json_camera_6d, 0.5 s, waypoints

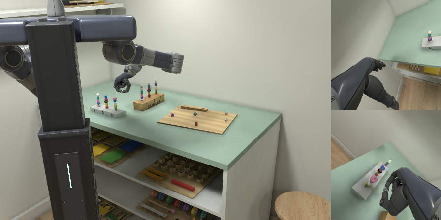R -243 -95 1818, -1 93 37, -91 -16 39, 3, tips 18 33 106, 19 59 108, 6 44 65, -10 42 58, -21 41 52. L -630 -125 1661, 2 93 36, 17 35 -92, 96, tips 15 12 123, 21 -106 124, 4 -106 125, -13 -107 122, -28 -104 102. Base. Camera 683, -2 -93 -36
{"right": {"position": [-0.243, -0.095, 1.818], "rotation": [-0.420, 0.332, -0.844, -0.907, -0.161, 0.388], "gripper": 0.003, "thumb": [0.018, 0.033, 0.106], "index": [0.019, 0.059, 0.108], "middle": [0.006, 0.044, 0.065], "ring": [-0.010, 0.042, 0.058], "little": [-0.021, 0.041, 0.052]}, "left": {"position": [-0.630, -0.125, 1.661], "rotation": [0.986, -0.079, 0.149, 0.167, 0.348, -0.922], "gripper": 0.096, "thumb": [0.015, 0.012, 0.123], "index": [0.021, -0.106, 0.124], "middle": [0.004, -0.106, 0.125], "ring": [-0.013, -0.107, 0.122], "little": [-0.028, -0.104, 0.102]}, "base": [0.000, 0.000, 0.000]}

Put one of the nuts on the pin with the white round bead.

{"right": {"position": [-0.354, -0.112, 1.868], "rotation": [-0.378, 0.339, -0.862, -0.926, -0.146, 0.348], "gripper": 0.000, "thumb": [0.018, 0.036, 0.105], "index": [0.018, 0.055, 0.107], "middle": [0.006, 0.045, 0.065], "ring": [-0.010, 0.041, 0.058], "little": [-0.021, 0.041, 0.052]}, "left": {"position": [-0.630, -0.125, 1.661], "rotation": [0.986, -0.080, 0.148, 0.167, 0.349, -0.922], "gripper": 0.096, "thumb": [0.015, 0.012, 0.123], "index": [0.021, -0.106, 0.124], "middle": [0.004, -0.106, 0.125], "ring": [-0.013, -0.107, 0.122], "little": [-0.028, -0.104, 0.102]}, "base": [0.000, 0.000, 0.000]}
